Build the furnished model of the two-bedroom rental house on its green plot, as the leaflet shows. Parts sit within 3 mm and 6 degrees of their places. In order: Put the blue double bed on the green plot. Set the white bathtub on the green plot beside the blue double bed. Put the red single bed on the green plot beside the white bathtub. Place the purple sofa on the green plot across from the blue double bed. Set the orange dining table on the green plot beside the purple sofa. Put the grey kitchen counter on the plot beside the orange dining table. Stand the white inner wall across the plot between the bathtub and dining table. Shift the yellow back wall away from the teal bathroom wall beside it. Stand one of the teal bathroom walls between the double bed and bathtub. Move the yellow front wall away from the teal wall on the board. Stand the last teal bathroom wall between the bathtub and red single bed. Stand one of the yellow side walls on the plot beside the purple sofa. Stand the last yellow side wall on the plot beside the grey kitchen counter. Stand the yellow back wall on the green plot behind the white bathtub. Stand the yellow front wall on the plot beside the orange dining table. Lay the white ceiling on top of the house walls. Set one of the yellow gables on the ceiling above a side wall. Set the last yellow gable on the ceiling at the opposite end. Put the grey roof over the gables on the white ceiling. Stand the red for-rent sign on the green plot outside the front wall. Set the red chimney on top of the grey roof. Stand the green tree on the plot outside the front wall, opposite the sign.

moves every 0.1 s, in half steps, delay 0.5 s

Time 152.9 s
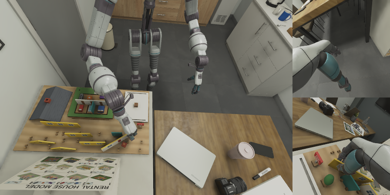C559 R495709313501600492553492415007t521543653i533571655m509571654e423673435 L630761445488598512477485596119t522514652i530370654m506370654e617665570

R489424502500508500500
R469438499500520498500
R449470497500534498500
R433504499500546498500
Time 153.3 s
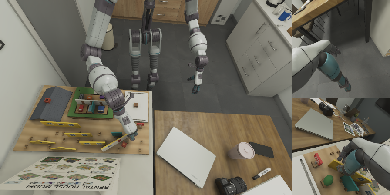C559 R495706313501600492553492415015t521540653i533575655m509576654e423673435 L630761445488598512477485596119t522514652i530370654m506370654e617665570

R424518500500550498500
R429532498498548498500
R439540499498544498500
R459542501500530500500
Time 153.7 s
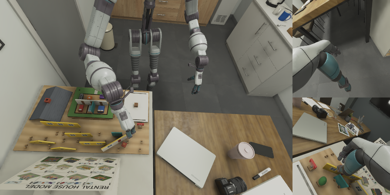C559 R489693313501600492540492409017t522539653i533577655m509577654e421671435 L630761445488598512477485596119t522514652i530370654m506370654e617665570

R480534500500516502500
R492520498
R498508500
hold
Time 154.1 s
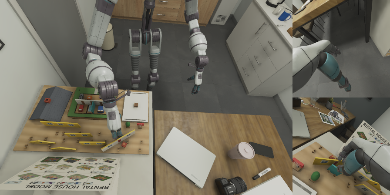C559 R476697313501600491510491401017t522539653i533577655m509577654e422675441 L629761445488599512477485596119t522514652i530370654m506370654e617665570

hold
R500510500
R498520500
R498524500
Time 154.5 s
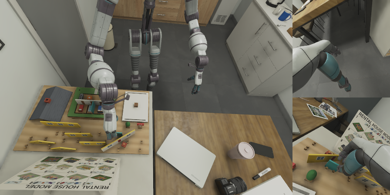C559 R471703313500600491499491400017t522539653i533577655m509577654e425678445 L630761445488599512477485596119t522514652i530370654m506370654e617665570

R500520500t500501500i500498500m500499500
R502516500t500504500i500495500m500495500
R500512500
R500508500t500504500i500495500m500495500
Rt500503500i500495500m500495500
